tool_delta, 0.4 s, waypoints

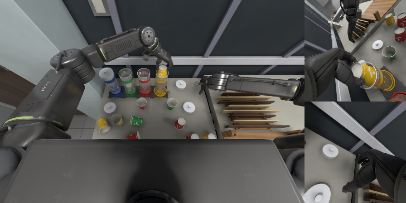R 301 524 362, 0 100 0, 30 0 95, 74, tips 13 -4 105, 17 83 105, 3 83 105, -11 84 102, -23 83 88. L 63 433 432, -1 100 6, -100 -1 6, 43, tips 13 -9 105, 18 -64 105, 3 -65 105, -10 -59 102, -24 -61 92. Base. Head 0 63. Camera 648, 0 89 45, 100 0 0

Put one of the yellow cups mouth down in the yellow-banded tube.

R500500500500500500501t500500500m500500500r500500500l500500500 L502500522500500500507t500504500i500496500m500497500r500497500l500497500 B500500500 E500499
